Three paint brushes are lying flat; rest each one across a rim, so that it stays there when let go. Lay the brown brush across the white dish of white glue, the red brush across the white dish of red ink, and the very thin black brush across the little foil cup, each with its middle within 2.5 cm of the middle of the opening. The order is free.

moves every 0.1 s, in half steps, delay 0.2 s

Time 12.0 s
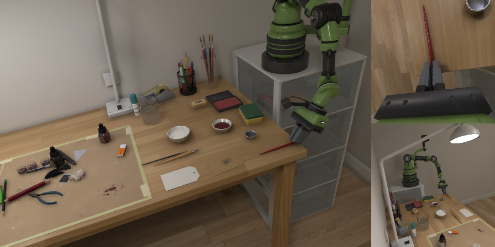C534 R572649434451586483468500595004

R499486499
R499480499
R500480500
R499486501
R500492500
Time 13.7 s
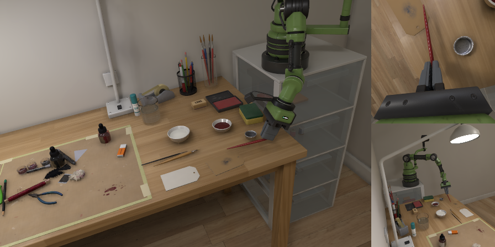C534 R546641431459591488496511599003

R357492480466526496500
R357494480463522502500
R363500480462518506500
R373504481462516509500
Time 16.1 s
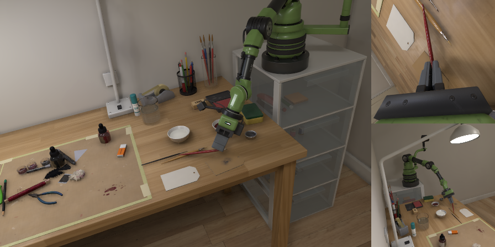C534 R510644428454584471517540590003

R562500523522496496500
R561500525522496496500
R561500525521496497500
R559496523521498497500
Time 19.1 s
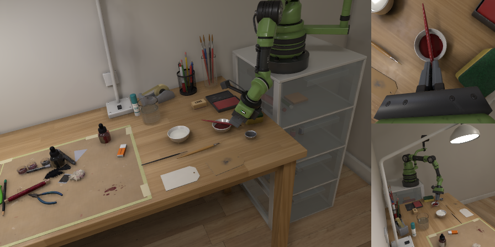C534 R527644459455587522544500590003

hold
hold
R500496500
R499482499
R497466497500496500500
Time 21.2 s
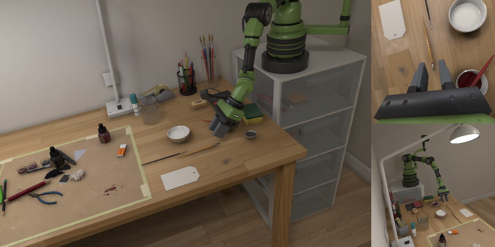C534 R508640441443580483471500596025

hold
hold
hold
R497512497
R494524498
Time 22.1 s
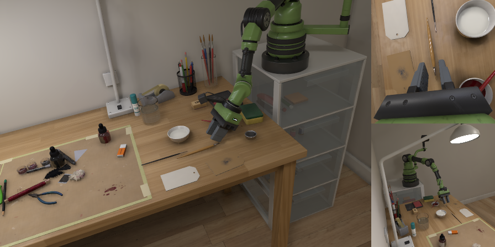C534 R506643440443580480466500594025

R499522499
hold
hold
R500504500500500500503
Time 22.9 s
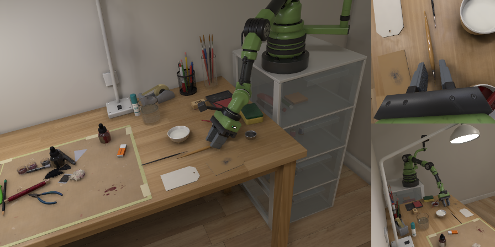C534 R506649439443580480466500594019

R497496500499502499500
R496486499494506498500
R490478494486512495500
R482476487475520492500
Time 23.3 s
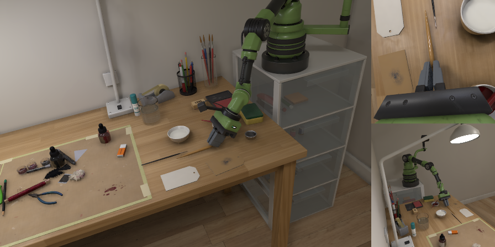C534 R506649440443580480466500594005

R475480480467526489500
R469486475461530490500
R467490474460532488500
R466492472460532488500
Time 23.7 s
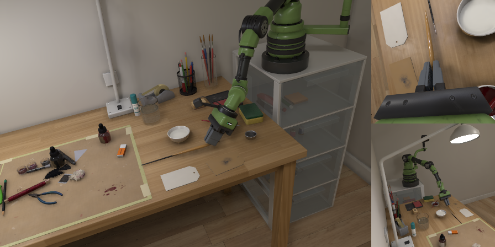C534 R502645437445579474479516596005

R464492474460532488500
R467492474460530488500
R472494478464528489500
R476496482471522493500
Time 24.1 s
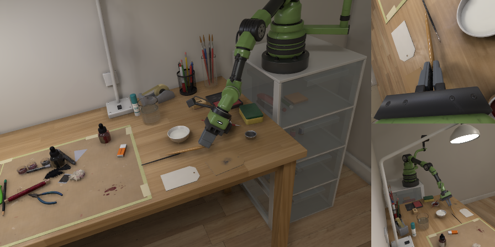C534 R497644433444576467497538593005

R484498488480516496500
R491498492
hold
hold
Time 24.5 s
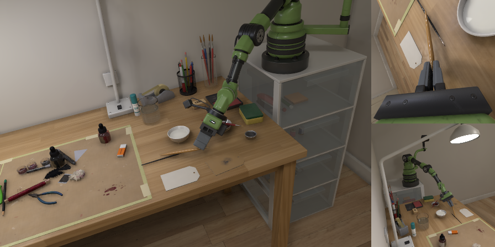C534 R494644431443574463507549587005

hold
hold
R499502501504496501500
R497506503509492502500
R499514504510490504500
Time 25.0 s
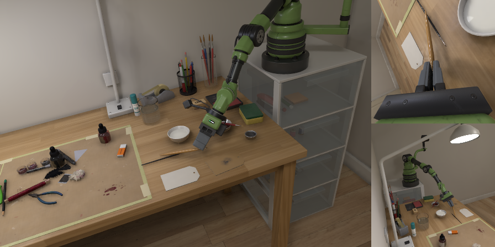C534 R494643430443573463508550586005

R505524507510492501500
R519522509513496501500
R530514511517496499500
R543506512521498500500
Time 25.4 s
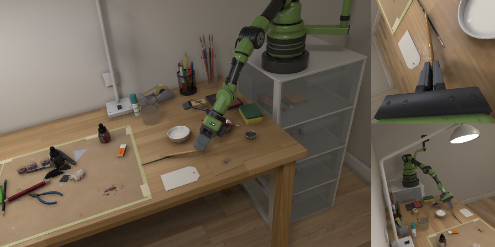C534 R494646431444575464504546589005

R549500514521498500500
R550500515524498500500
R552500517524496500500
R551500518524496500500
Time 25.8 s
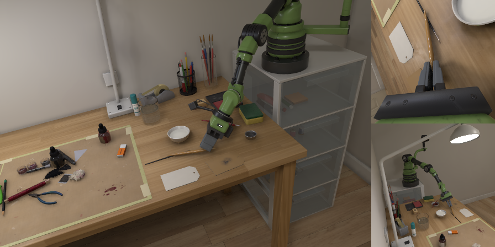C534 R500647433444578471502536593005

R552500517524498500500
R552500517524498500500
R552500517524498500500
R550500515524498500500
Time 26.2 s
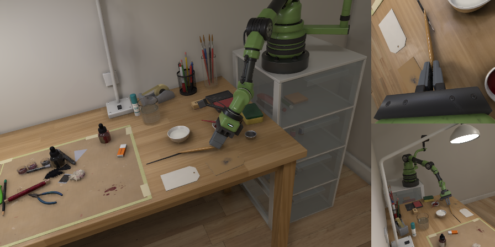C534 R509647436445581482501522597005

R549500517523498499500
R549500517523498499500
R552500517523498499500
R552502517524498500500
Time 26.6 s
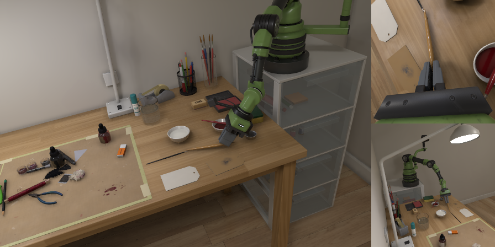C534 R516647438445583490500512599005

R550500515524498500500
R542490513518498500500
R533480511
R520480507
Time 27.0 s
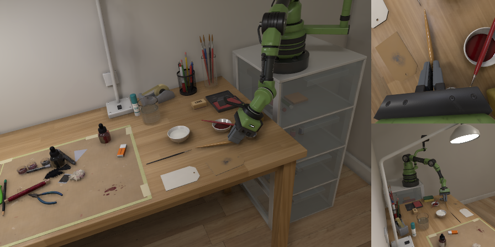C534 R524647440445583500498499600005

R510486504503500500500
hold
hold
hold
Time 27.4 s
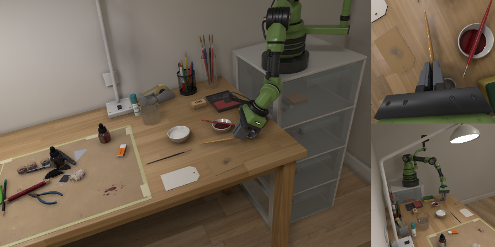C534 R527644441445583502498496600005

R500500500
R497500500
R487500497493500499500
R474500490487502499500
R452500482474506499500
R432500474466508499500
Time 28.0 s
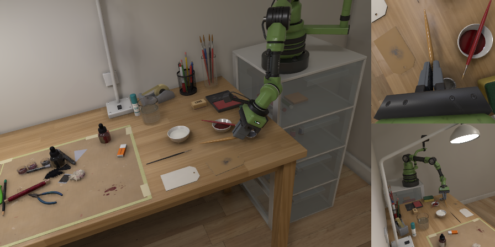C534 R526644441445584501498497600005

R416500468457510500500
R407500466453510499500
R403498465450510499500
R403498465450510499500
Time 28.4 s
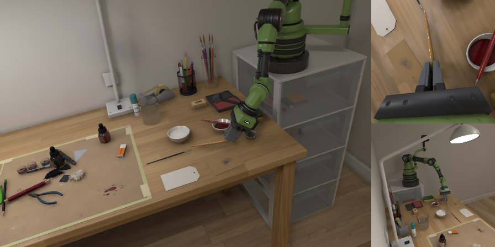C534 R518644438445583491502511599005

R407498466452510500500
R417500469457510500500
R439510478470508500500
R464518487482504500500
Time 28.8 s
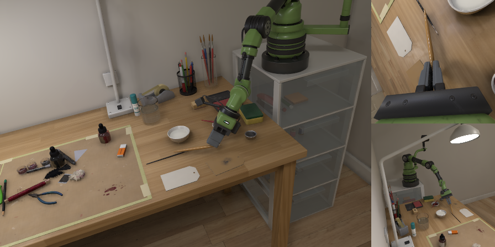C534 R503644433445579473507536593005

R497518497496500499500
R523514504507498498500
R540506512515498498500
R550502515521498497500
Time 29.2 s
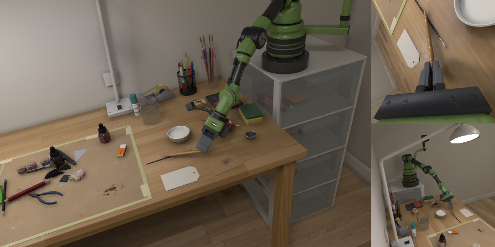C534 R496646430445576465510548587005

R553500518521498497500
R553500518524498497500
R553502518524498497500
R553502518524496497500
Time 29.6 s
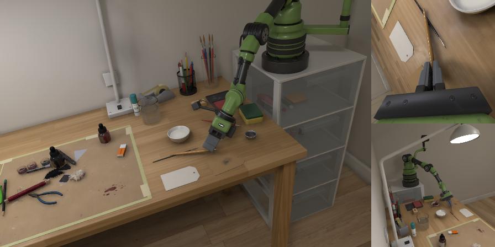C534 R503647432446579471510540591005

R555502519522496496500
R555502519522496496500
R552500520522498496500
R553500518522498496500
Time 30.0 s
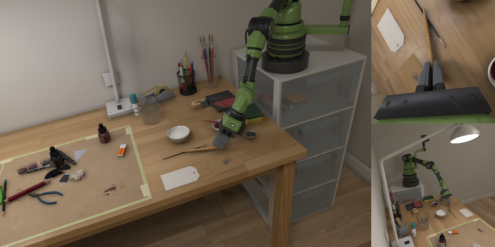C534 R511647435447582480509528596005

R553500518522498496500
R553498518522498496500
R545490516518498498500
R532480512
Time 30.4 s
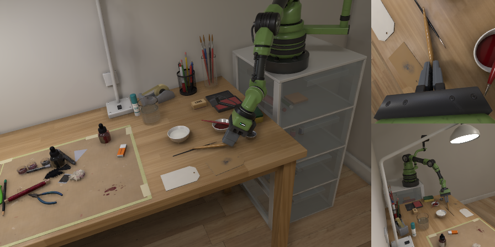C534 R519647437449585490508517598005

R519480509
R510486504
hold
hold
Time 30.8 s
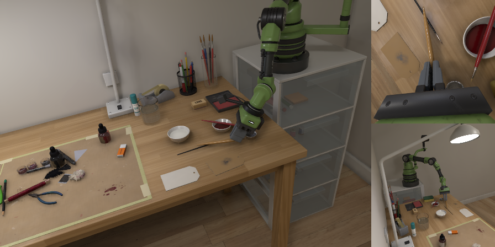C534 R525645439450586496507509599005

hold
R492484503500496500500
R481468510501494501500
R452460524503488503500
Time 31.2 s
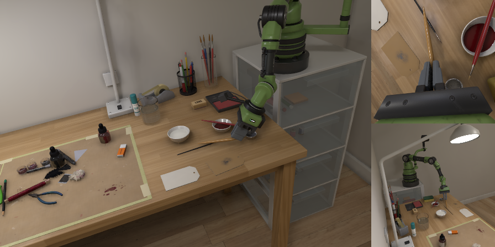C534 R525644440450586496507509599005

R423464541506482505500
R398476554507478507500
R386486562507474507500
R379494564507474507500
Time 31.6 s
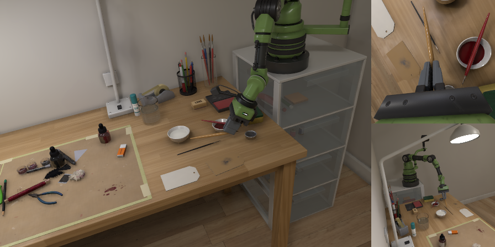C534 R518639443449586494500507600005

R378500565507472507500
R387506560507474507500
R401512554507478507500
R431518538
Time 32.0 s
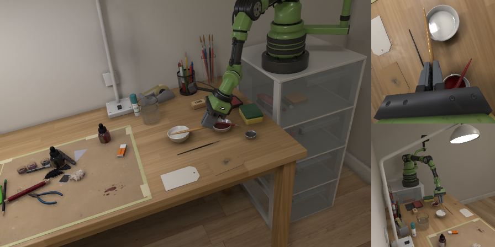C534 R500638453447584490486503599005

R460524521503492503500
R482520508
hold
R499506501
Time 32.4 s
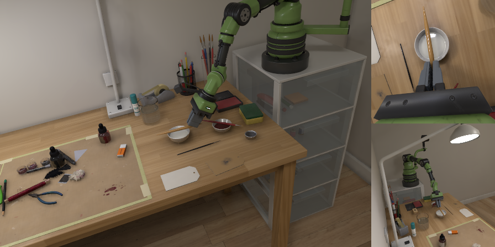C534 R489641459446584488478500598005

hold
hold
hold
R500500500500500500518
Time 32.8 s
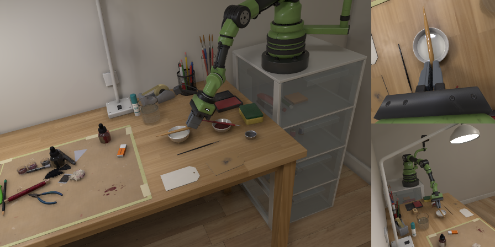C534 R489642459446583488478500597005

hold
hold
hold
R500496500
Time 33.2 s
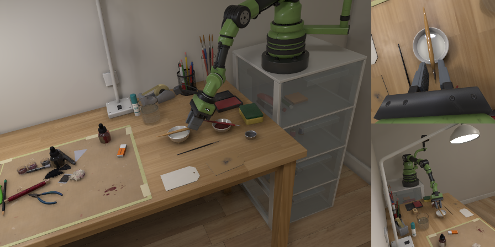C534 R489642459446584488478500597023

R501482499
R504468493500498500500
R516470466501494499503
R533484439501488496504
R545502419502486494500
